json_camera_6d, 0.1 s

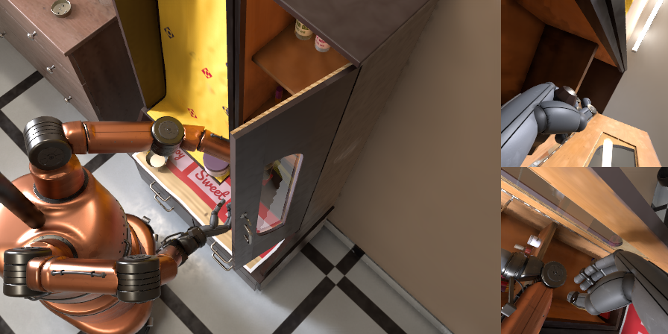R -69 109 1593, 28 -91 30, 85 38 36, 13, tips 12 27 104, 18 52 105, 3 52 105, -11 53 103. L 24 -76 1454, -25 14 -96, -45 86 25, 0, tips 27 -55 87, 19 -33 58, 4 -30 57, -6 -24 61. Camera 2425, 3 -39 -92
{"right": {"position": [-0.069, 0.109, 1.593], "rotation": [0.446, -0.158, -0.881, 0.851, 0.380, 0.362], "gripper": 0.013, "thumb": [0.012, 0.027, 0.104], "index": [0.018, 0.052, 0.105], "middle": [0.003, 0.052, 0.105], "ring": [-0.011, 0.053, 0.103]}, "left": {"position": [0.024, -0.076, 1.454], "rotation": [-0.859, -0.489, 0.153, -0.446, 0.861, 0.245], "gripper": 0.000, "thumb": [0.027, -0.055, 0.087], "index": [0.019, -0.033, 0.058], "middle": [0.004, -0.030, 0.057], "ring": [-0.006, -0.024, 0.061]}}

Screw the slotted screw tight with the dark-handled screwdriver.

{"right": {"position": [-0.068, 0.109, 1.593], "rotation": [0.446, -0.158, -0.881, 0.851, 0.380, 0.363], "gripper": 0.013, "thumb": [0.012, 0.026, 0.105], "index": [0.018, 0.052, 0.105], "middle": [0.003, 0.052, 0.106], "ring": [-0.011, 0.053, 0.103]}, "left": {"position": [0.021, -0.064, 1.450], "rotation": [-0.883, -0.452, 0.126, -0.404, 0.868, 0.288], "gripper": 0.000, "thumb": [0.026, -0.070, 0.073], "index": [0.019, -0.033, 0.051], "middle": [0.004, -0.033, 0.053], "ring": [-0.006, -0.023, 0.060]}}
